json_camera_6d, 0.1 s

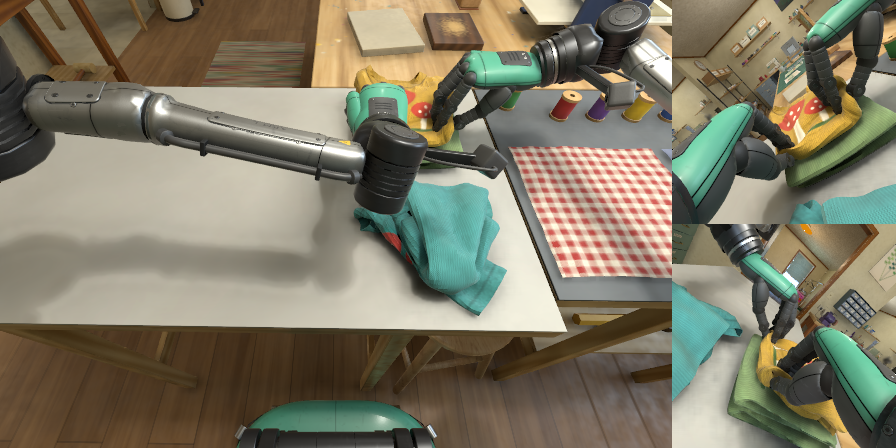R 170 -159 492, -47 48 74, -88 -29 -38, 0, tips 18 37 125, 21 54 126, 5 51 126, -12 47 122, -28 49 109. L 71 -138 478, 2 7 100, -5 100 -7, 1, tips 13 -38 125, 22 -54 127, 9 -55 128, -13 -47 122, -28 -49 109. Base. Head 0 46. Camera 1240, 0 -56 -83
{"right": {"position": [0.170, -0.159, 0.492], "rotation": [-0.032, 0.829, -0.559, -0.880, -0.288, -0.377], "gripper": 0.000, "thumb": [0.018, 0.037, 0.125], "index": [0.021, 0.054, 0.126], "middle": [0.005, 0.051, 0.126], "ring": [-0.012, 0.047, 0.122], "little": [-0.028, 0.049, 0.109]}, "left": {"position": [0.071, -0.138, 0.478], "rotation": [0.999, 0.048, -0.023, -0.050, 0.996, -0.071], "gripper": 0.001, "thumb": [0.013, -0.038, 0.125], "index": [0.022, -0.054, 0.127], "middle": [0.009, -0.055, 0.128], "ring": [-0.013, -0.047, 0.122], "little": [-0.028, -0.049, 0.109]}, "base": [0.000, 0.000, 0.000], "head": [-0.001, 0.801]}

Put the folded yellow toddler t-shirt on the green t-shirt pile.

{"right": {"position": [0.170, -0.157, 0.489], "rotation": [-0.030, 0.826, -0.562, -0.881, -0.288, -0.375], "gripper": 0.000, "thumb": [0.021, 0.080, 0.099], "index": [0.019, 0.027, 0.113], "middle": [0.005, 0.037, 0.118], "ring": [-0.012, 0.047, 0.122], "little": [-0.027, 0.049, 0.109]}, "left": {"position": [0.071, -0.135, 0.477], "rotation": [0.998, 0.052, -0.022, -0.053, 0.995, -0.079], "gripper": 0.000, "thumb": [0.021, -0.083, 0.098], "index": [0.019, -0.026, 0.113], "middle": [0.005, -0.037, 0.118], "ring": [-0.012, -0.046, 0.122], "little": [-0.028, -0.049, 0.109]}, "base": [0.000, 0.000, 0.000], "head": [-0.001, 0.801]}
